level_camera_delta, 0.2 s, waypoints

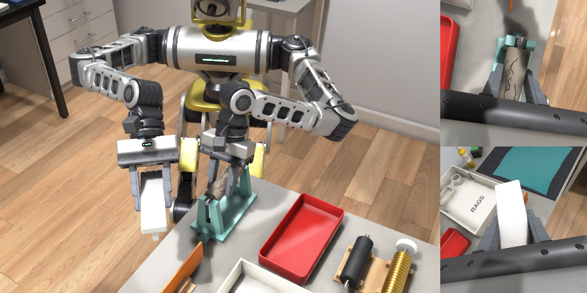R -132 597 570, 11 64 -76, -99 0 -14, 43. L -10 698 713, -18 94 -30, -86 0 52, 35. Base. Camera 1599, -1 63 78, 100 2 0

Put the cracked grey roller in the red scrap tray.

R500500500500500500489 L507460497500500500489 B500500500
